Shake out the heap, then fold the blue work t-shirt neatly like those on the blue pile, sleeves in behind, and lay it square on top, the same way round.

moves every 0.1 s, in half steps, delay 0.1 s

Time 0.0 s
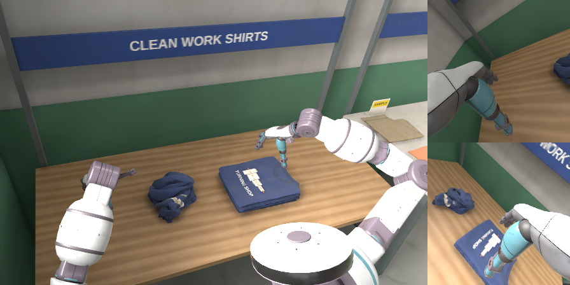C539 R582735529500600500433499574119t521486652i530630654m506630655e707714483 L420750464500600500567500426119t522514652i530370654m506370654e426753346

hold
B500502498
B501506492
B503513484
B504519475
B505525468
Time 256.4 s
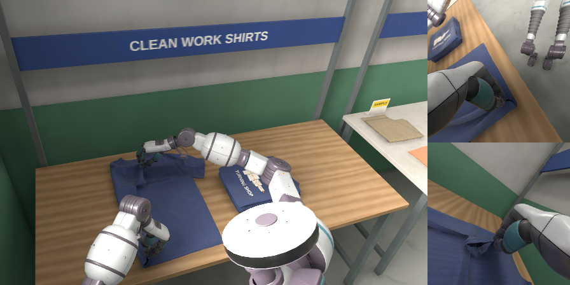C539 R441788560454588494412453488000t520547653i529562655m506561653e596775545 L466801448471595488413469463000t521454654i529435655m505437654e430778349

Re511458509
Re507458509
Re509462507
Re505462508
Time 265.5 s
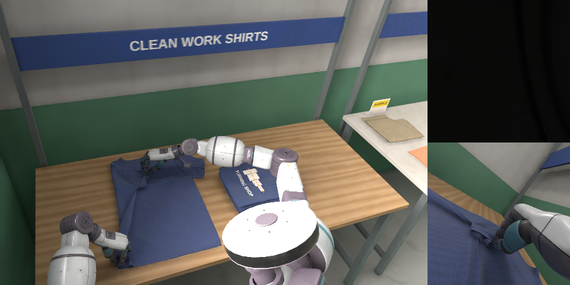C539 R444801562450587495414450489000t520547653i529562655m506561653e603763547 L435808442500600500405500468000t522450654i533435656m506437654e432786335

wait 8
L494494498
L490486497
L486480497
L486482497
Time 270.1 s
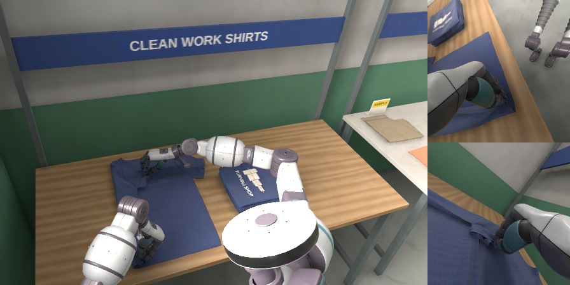C539 R444801562450587495414450489000t520547653i529562655m506561653e603763548 L460803447467592480421462452000t522450654i533435656m506437654e429777347

R502518502498502496500 L506512502509500485500e504518478
R502516502 L504512500
hold
R502500500500502500500
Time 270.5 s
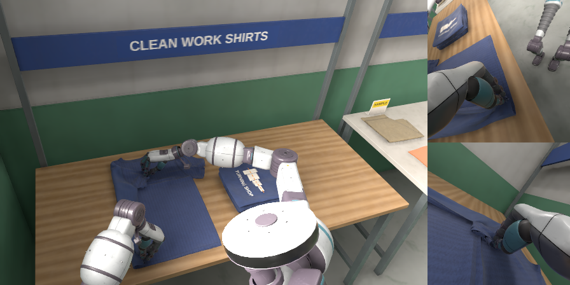C539 R444803562452587494413451490000t520547653i529562655m506561653e603763547 L461805447473595484419469451000t522450654i533435656m506437654e429779344

hold
hold
hold
hold
hold
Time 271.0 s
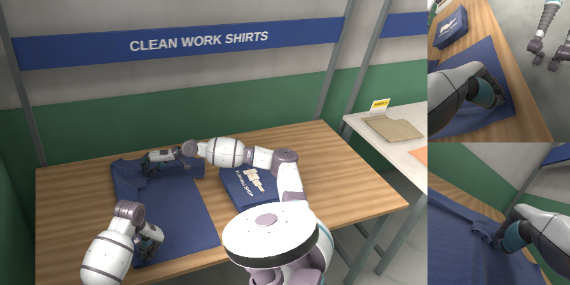C539 R445803562452587495413451491000t520547653i529562655m506561653e603763547 L461805447473595484419469451000t522450654i533435656m506437654e429779344

Rt504527489i500483492m500495497 Lt503472488i496519492m500506497
Rt503511495i501498497m500506499 Lt501490495i497503497m500496499
Rt501494499i500513501m500513500 Lt500509499i497491499m500487500
Rt501487500i499517501m500514501 Lt499514500i495489499m500484501
Rt501484501i499518500m500515502 Lt500517500i497484499m500485501
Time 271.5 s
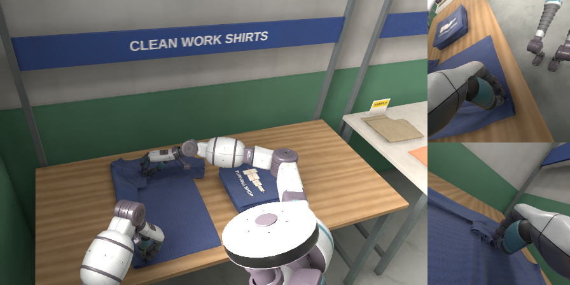C539 R445803562452587495413451491000t520549652i530566654m506567652e603763548 L461805447473595484419469451000t521450653i532432655m506432653e429779344

Rt500491501i500510499m500509501 Lt500510500i499490500m500493501
Ri500503500m500504501 Lt500503500i500495500m500498500
Ri500499500 Lm500501500
Rt500501500 Li500501500
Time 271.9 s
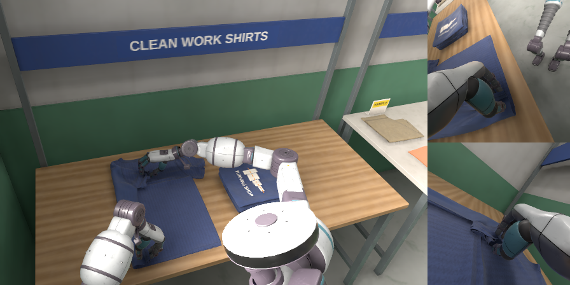C539 R445803562452587495413451491026t521535653i530582655m506581655e603763548 L461805447473595484419469451026t521465653i530419654m506419655e429779344

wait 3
R500500500500500498500 L502500500502500498500
R502500502502500496500 L502502502504502496500
R502500502502502494500 L502502502505502492500
R506498502501504492500 L502502502507500487500
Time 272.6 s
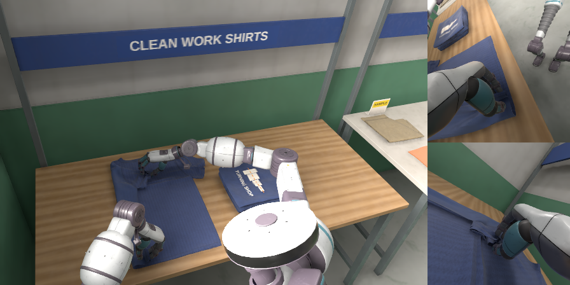C539 R445803562453588495412452491025t521535653i530580654m506581655e603763548 L462805447475596485418471451025t521465653i530420654m506419654e430780344

R508498501501504492500 L504502502507500487500
R508498503501502490500 L504504502507500487500
R508500505501502490500 L504502504507500487500
R510500505501502490500 L504502504509500487500
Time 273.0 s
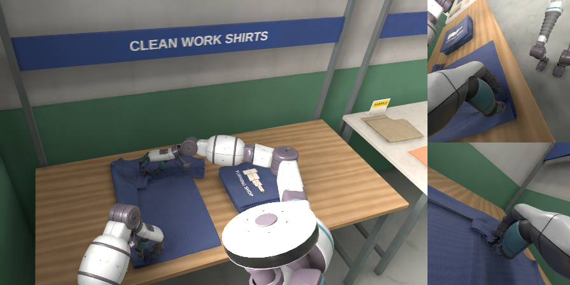C539 R446803563458591497410458493025t521535653i530580654m506581655e603760548 L463805448483598490416480450025t521465653i530420654m506419654e431783341

R510498505501502490500 L504504504509500487500
R510498503501502488500 L506502504509500485500
R510498505501502490500e496482502 L504500504507500485500
R510498505501502490500 L506502504507500487500
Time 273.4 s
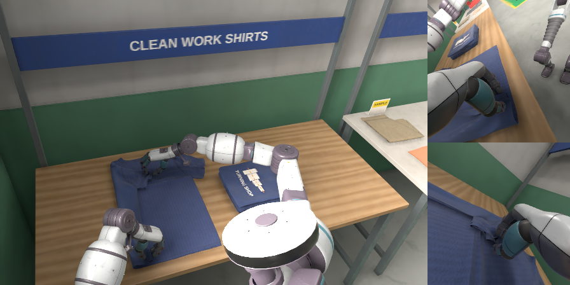C539 R449803564465594498407465494025t521535653i530580654m506581655e603758548 L464806449492600496415491449025t521465653i530420654m506419654e432787338

R512498505501502490500 L508500505507500487500
R514500505501502488500 L512502505507500487500
R517500507499502490500 L515502507509500487500
R521498510499502490500 L517502507509500487500
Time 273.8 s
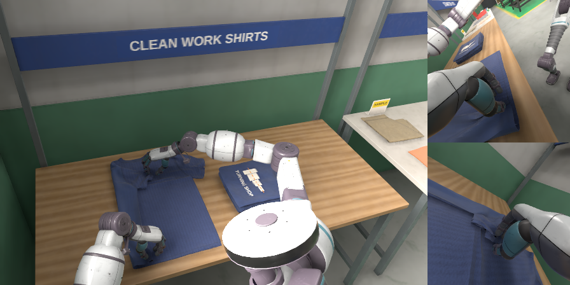C539 R452803565472596499404472495025t521535653i530580654m506581655e603755549 L467806450502600501414502449025t521465653i530420654m506419654e434791337

R523494510501502490500 L523502508507500487500
R521492508501502490500 L529500512507500487500
R519490507 L535500513507500489500
R517486507500502496500 L537500515505500492500
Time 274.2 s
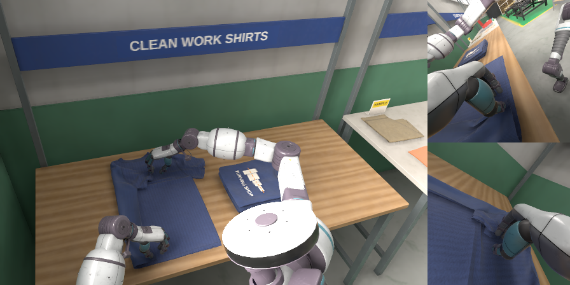C539 R456802567478598500402478496025t521535653i530580654m506581655e604753549 L471806452511599506415512449025t521465653i530420654m506419654e436796336

R515480507500502496500 L535490513
R515474507 L531480512
R512472505500500496500 L523470508498500502500
R508472503 L517466507
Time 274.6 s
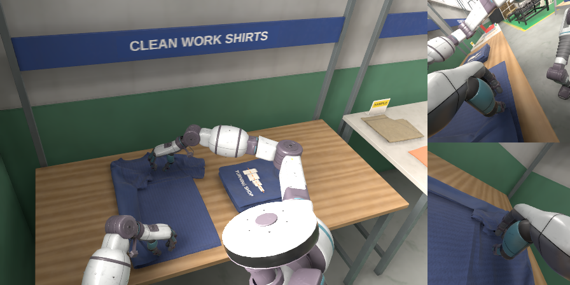C539 R459799568481598500402481497025t521535653i530580654m506581655e606752549 L479804455514599508415516449025t521465653i530420654m506419654e437798339

R504476502500502498500 L510466505
R504482504 L506474504500500502500e491480509
R502488502 L504484500
L500492500
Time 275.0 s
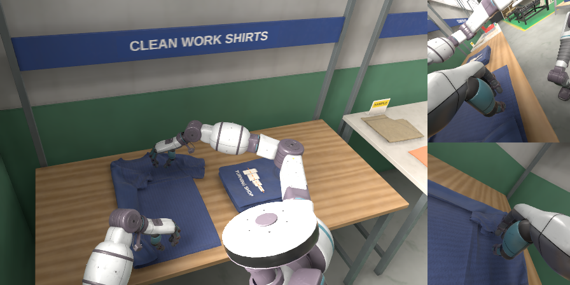C539 R461794568482598500402482498025t521535653i530580654m506581655e607751549 L481798456513599508415515449025t521465653i530420654m506419654e436794343

L500500500
hold
Rt500499500i500501500m500501500
R512498505500500498500t500497500i500503500m500503500 L510498503498502500500t500502500i500497500m500497500
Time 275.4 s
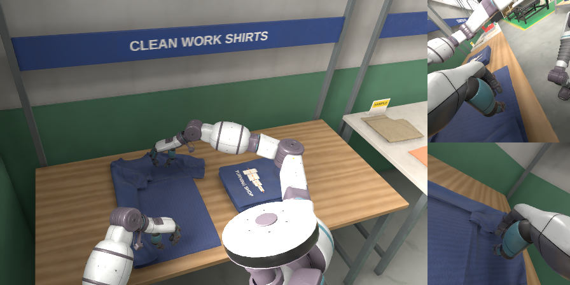C539 R461793569482598500402482498025t521535653i530580654m506581655e607750549 L481797456512599508415514449025t521465653i530420654m506419654e435793343

R529494512502500496500 L529496510498502502500
R554490524502500494500 L556494520498504504500t500502500m500498500
R577490532499500492500 L578494528496504506500
R589492539499500490500 L591492533496506506500
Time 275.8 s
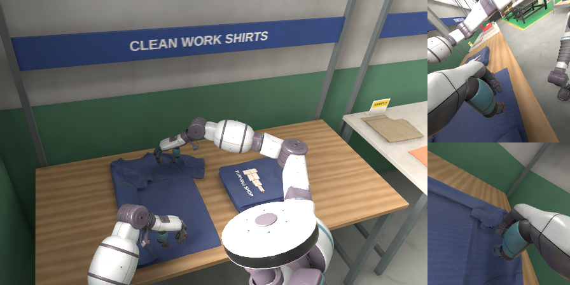C539 R469792572486599501401486498030t521533653i530583654m506583655e610749548 L489796459511599506414512451029t521467653i530417654m506417655e435793347

R591494539499500490500 L593494535496506506500
R589498539499500490500 L593498535496506506500
R589500539499500490500 L591500533496506506500
R590506541499500490500 L591502533496504506500
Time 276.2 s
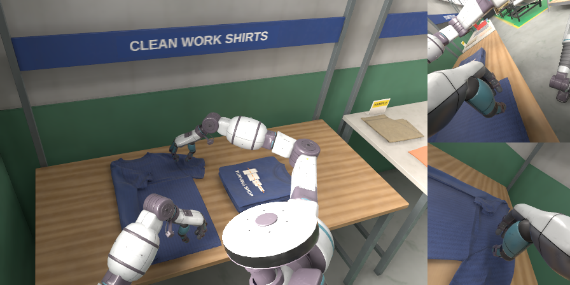C539 R488791580492600500400492498031t521533653i530583654m506583655e623747546 L508795465506600503411506454030t521467653i530417654m506417655e437792363

R588512541499500490500 L591506533498504506500e520490577
R581518538499500492500 L587510529498504504500e522492571
R571520532501500492500 L574512524498504502500
R556518526 L558512519498502502500
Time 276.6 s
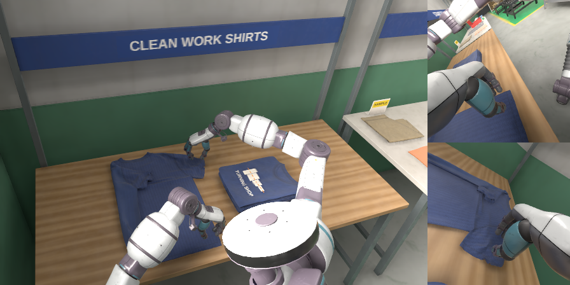C539 R506794587498600500400498498031t521533653i530583654m506583655e633745543 L526797472501600500410501457030t521467653i530417654m506417655e441789379

R540514519500500496500 L541510515500502502500
R525510512 L525506510
L510504503
hold
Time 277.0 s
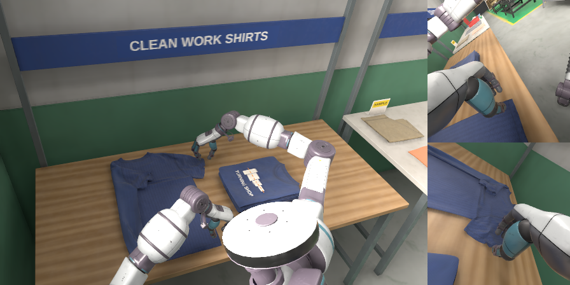C539 R513797591500600500400500498031t521533653i530583654m506583655e638744541 L534799474500600500409500458030t521467653i530417654m506417655e445789386

hold
L500502500
R500510500 L502510500
R500520498 L504520500
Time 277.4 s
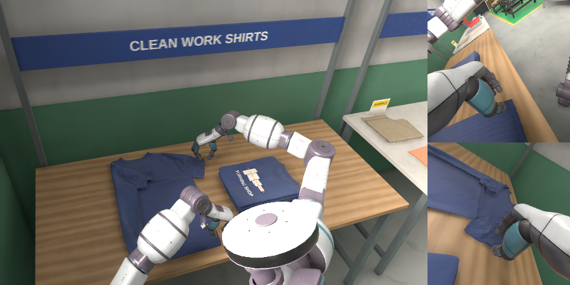C539 R513797591500600500400500498031t521533653i530583654m506583655e638744541 L534799474500600500409500458030t521467653i530417654m506417655e445790386

R498526498 L504526498
R498526498 L504528498
R500526496500498498500 L504526498
R500524496 L506526500
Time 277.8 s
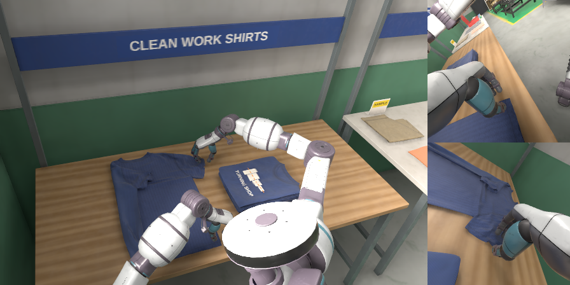C539 R513802590500600500400500498031t521533653i530583654m506583655e638745541 L534804474500600500409500458030t521467653i530417654m506417655e446793385

R500522498 L504522500
R500518498 L502518500
L502510500
hold
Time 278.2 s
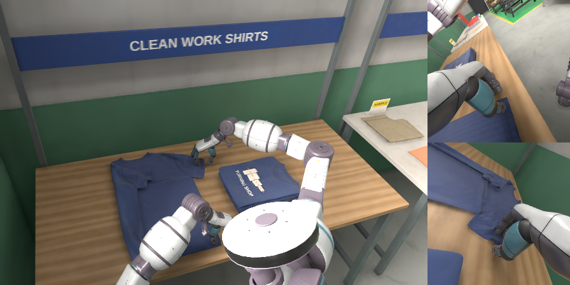C539 R513806590501600500400501498031t521533653i530583654m506583655e637745542 L535809474500600500409500458030t521467653i530417654m506417655e447795384

hold
R500500500
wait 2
R500502500 L500502500
R500504500 L500504500
R500506500 L500506500
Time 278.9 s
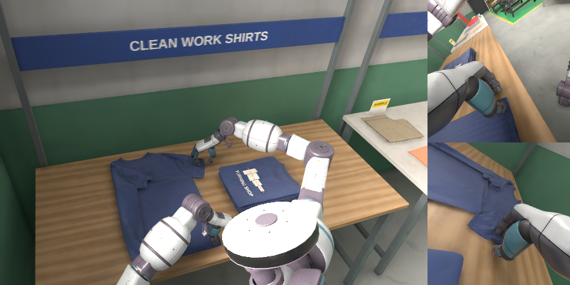C539 R513806590501600500400501498031t521533653i530583654m506583655e637745542 L535809474500600500409500458030t521467653i530417654m506417655e447796384

R500506500 L500506500
R500506500 L500506500
R500508500
R500508500
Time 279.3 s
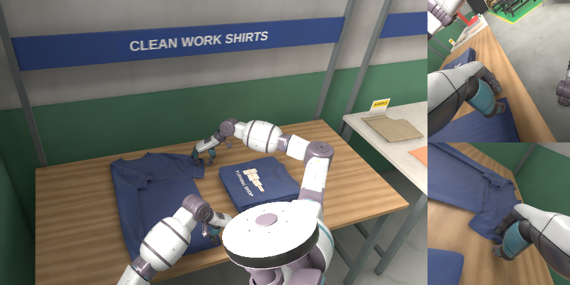C539 R513807590501600500400501498030t521533653i530583654m506583655e637746542 L535809474500600500409500458030t521467653i530417654m506417655e447796384

hold
R500506500
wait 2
Lt501501500
hold
Rt500504500i500498500m500497500 Lt501496500i500503500m500504500
Rt500505500i500496500m500496500 Lt501495500i500504500m500505500
Rt500505500m500496500 Li500504500m500505500
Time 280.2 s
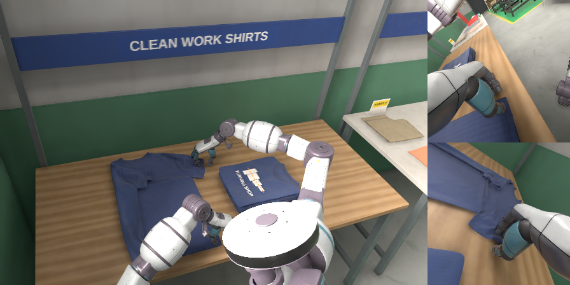C539 R513808590500600500400501498029t521533653i530583654m506582654e637746542 L535809474500600500409500458029t521467653i530417654m506418655e447796384

Rt500504500i500496500m500496500 L500504500t500495500i500504500m500505500
Rt500504500i500496500m500496500 Lt500495500i500504500m500505500
Rt500504500i500496500m500496500 Lt500495500i500504500m500505500
Rt500504500i500496500m500496500 Lt500495500i500504500m500505500
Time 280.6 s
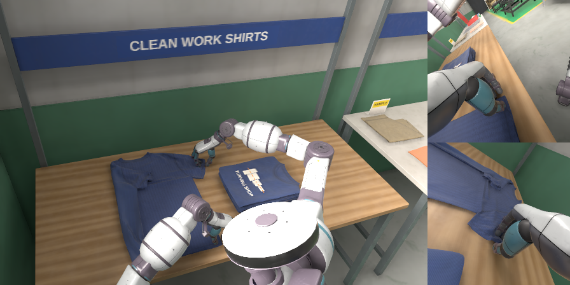C539 R513808590501600500400501498018t521539653i529578654m506577654e637746542 L535809474500600500409500458019t521462653i530422654m506424655e447796384

R500506502t500504500i500496500m500496500 Lt500495500i500504500m500505500
Rt500504500i500496500m500496501 Lt500494500i500504500m500505500
Rt500504500i500496500m500496501 Lt501494500i500505500m500505500
R502508502t500504500i500496500m500496500 Lt501493500i500505500m500506500
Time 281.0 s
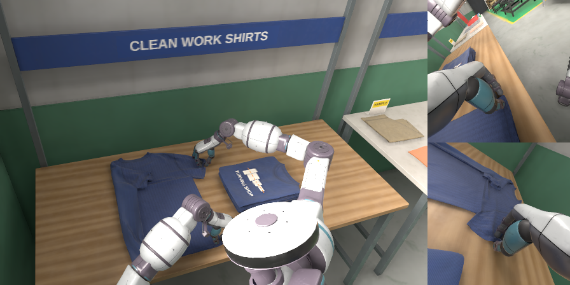C539 R512808590501600500400501498009t521544653i529573654m506572654e637746542 L535809474500600500409500458009t521458654i530427654m506430655e447796384

Rt500504500i500496500m500495500 Lt501493499i500505500m500506499
Rt500504500i500495500m500496500 Lt500493499i500505500m500506499
R502506500t500504500i500495500m500496500 Lt500493499i500505500
Rt500505500i500495500m500496500 Lt500498499i500506499m500503500
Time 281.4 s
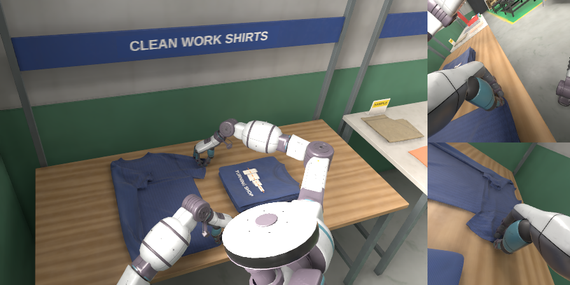C539 R512808590500600500400500498000t522548653i529569655m506567654e637746542 L535809474500600500409500458000t521453654i530432655m506437654e447796384

Rt500506499i500494499m500495500 L500506502t501496499i500505499m500501500
Rt500502499i500497499m500495500 Lt502485495i499509496m500505497
Rt501515495i500490496m500496498 Lt503474490i499515493m501508495
Rt502527490i499483493m500493496 Lt504466486i499519491m501511494
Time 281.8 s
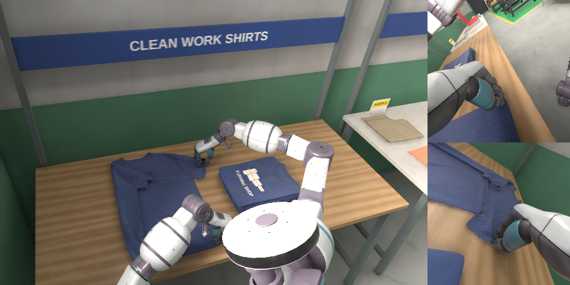C539 R513807590501600500400501498000t521547654i530566655m506564655e637746542 L535809474500600500409500458000t521452654i530436655m506438655e447796384

Rt504536485i499478490m501491494
R500506502 L500504500
R498508502 L498504500t505470487
R496508502 L496506500
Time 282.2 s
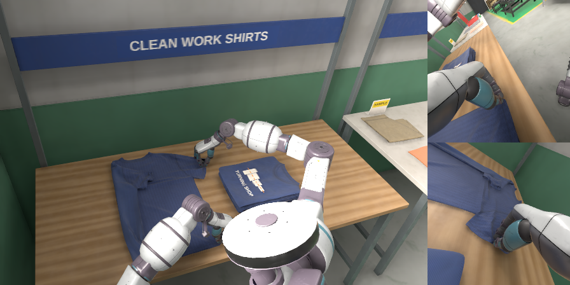C539 R513808590501600500400501498000t522549654i530566655m506562654e637746542 L535809474500600500409500458000t520448653i527436654m505439654e447796383

R496506500 L494506498
R494506500 L494506498
R494508500 L494506498
R494508500 L494504498
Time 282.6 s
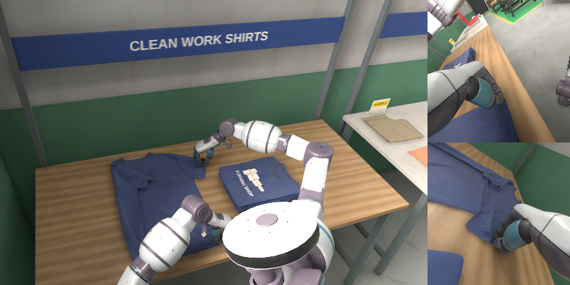C539 R512808590501600500400501498000t522549654i530566655m506562654e637746542 L535809473500600500409500458000t519447653i527436654m504439654e447796383

R494506500 L494506498
R494506500 L494506498
R494508502 L494506498
R496508502
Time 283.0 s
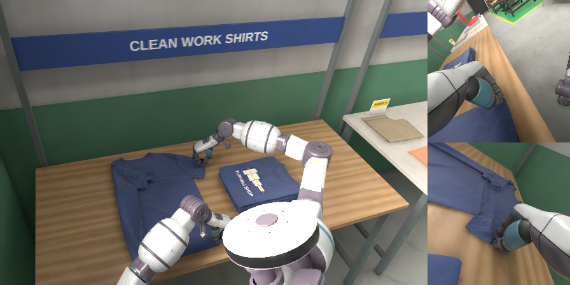C539 R511808590501600500400501498000t522549654i530566655m506562654e636746542 L534809473500600500409500458000t519447653i527436654m504439654e446796382

L496506500
hold
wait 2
R494492500 L496498500
R490474497 L494488498502500498500
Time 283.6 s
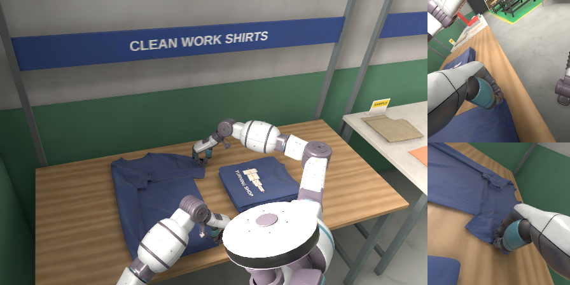C539 R510808590501600500400501498000t522549654i530566655m506562654e635746542 L533809473500600500409500458000t519447653i527436654m504439654e446796381

R479448494502500496500 L490476497504500496500
R471430490502498494500 L485468493504500494500
R463422487501496492500 L481464491503500492500
R459428485499498492500 L479466492503500492500
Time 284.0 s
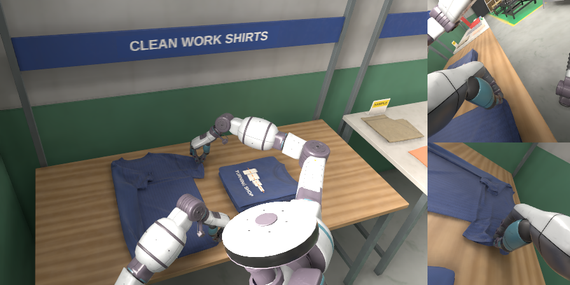C539 R507799588503600501400503497000t522550654i530566655m506562654e632746544 L531805472503600502409503458000t519447653i527436654m505442653e445795380

R453432484499498492500 L477466494503500492500
R448434482502496494500 L475468492504500494500
R444440478501496492500 L471470490502500494500
R440444477501498492500e427490514 L469472488501500492500t502499500i503502500m501495501
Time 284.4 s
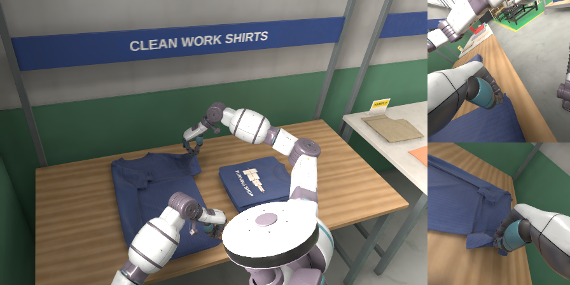C539 R498784585508600501400508495000t522550654i530566655m506562654e621747547 L527798471508600504410509458000t519447653i527436654m505442653e443795376

R436450475501498492500e423488512 L469476488503502492500
R434456475502496494500e421486510 L467480487503500492500t502500500i502501500m500495501
R430464475502496494500 L467482487504500494500t501496498i500504498m500498500
R430470473502496494500 L467484487504500494500t501496498
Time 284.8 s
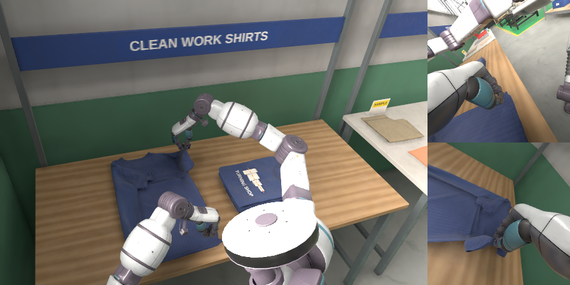C539 R485773581513599502401513493000t522550654i530566655m506562654e606745549 L521793468514599507410515458000t520449653i530435655m506437654e441795371

R436480475502498494500 L469490488502500494500i500503499m500501500
R446486480502498494500 L473494490502500494500t501497499i500502499
R459492485 L479496494502500496500
R471496490500498498500 L486498495i500502499
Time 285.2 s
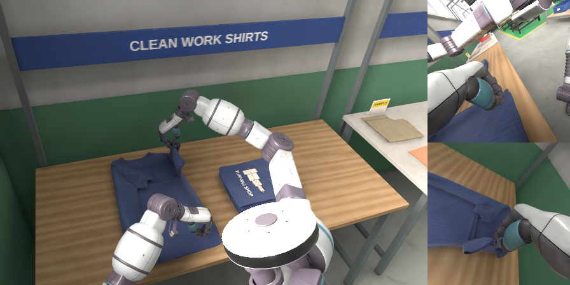C539 R472769576518598503402518491000t522550654i530566655m506562654e591743550 L515790466518598508411520459000t520449653i530435655m506437654e440796365

R483498493 L494498496
L500500498500500500500
R500500500502500500500
hold
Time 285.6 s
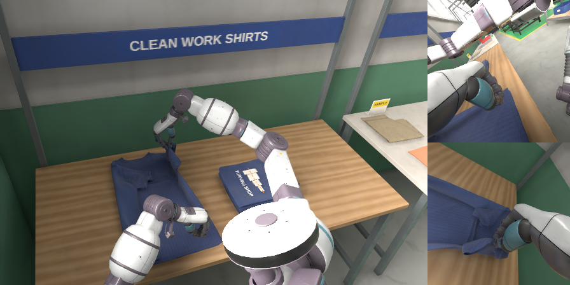C539 R468768574519598503402519490000t522550654i530566655m506562654e586743549 L513790465519598509411521459000t520449653i530435655m505437654e440797363

hold
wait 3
Li500502500
Lt501498499
hold
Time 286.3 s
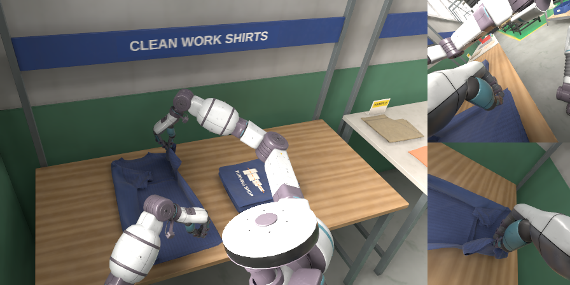C539 R468768574519598503402519490000t522550654i530566655m506562654e586743549 L513790465519598509411521459000t520449653i531435655m505437654e440797363

hold
Lt501497499
L508502505498500502500t501498499i500500499m500499500
L531508518497500508500t501505501i500493501m500492501
L550514528493500513500t500514500i501486501m500483502
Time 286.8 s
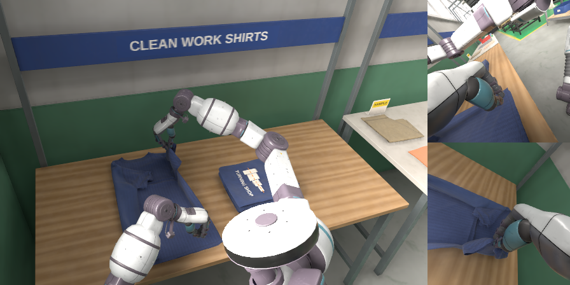C539 R468768574519598503402519490000t522550654i530566655m506562654e586743549 L513790465519598509411521459000t520449652i531435655m505437654e440796364

L557520530493500515500t500518501i500484501m500487500
L555528530493500517500t500514500i499486500m500488500
L552534528493500515500i499493499
L546540526495500512500t501502500
